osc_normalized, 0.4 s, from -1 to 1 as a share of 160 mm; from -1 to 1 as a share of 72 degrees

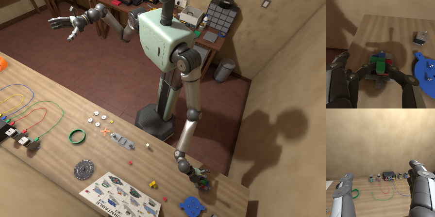R 512 -396 577, 98 19 -7, 20 -97 14, 126, tips 0 -75 145, 23 74 147, 0 74 147, -23 74 147. L 266 786 69, -34 68 -65, 90 42 -2, 14, tips 0 17 144, 23 -78 145, 0 -15 146, -23 -78 145. Base. Camera 623 587 1153, -40 -33 -86, -77 63 12

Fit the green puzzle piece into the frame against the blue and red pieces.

[0.000, 0.002, 0.001, 0.000, 0.000, 0.000, -1.00, 0.000, 0.000, 0.000, 0.000, 0.000, 0.000, 0.000, 0.000, 0.000, 0.000, 0.000, 0.000, 0.004, -0.003, 0.020, 0.000, 0.000, 0.000, 1.00, 0.000, 0.000, 0.000, 0.000, 0.000, 0.000, 0.000, 0.000, 0.000, 0.000, 0.000, 0.000, 0.000, 0.000, 0.000]
